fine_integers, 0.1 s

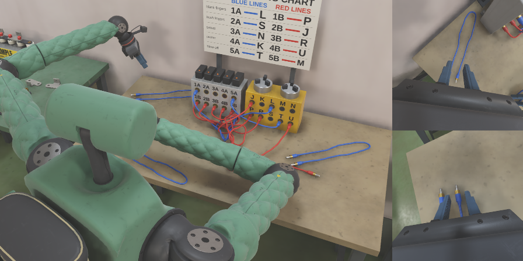R 468 443 25, -3 66 -75, 100 5 1, 34. L 784 635 180, 32 -27 -91, -64 -76 0, 27. Base. Camera -256 -527 1076, 58 49 -65, 62 -78 -3
46801,44334,2479,-17455,-18415,-6702,3423,78372,63515,17991,27513,-10049,6106,2730,0,0,0

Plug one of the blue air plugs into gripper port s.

46811,44403,1718,-17454,-18413,-6705,3423,78372,63535,17981,27506,-10046,6107,2730,2,-2,2
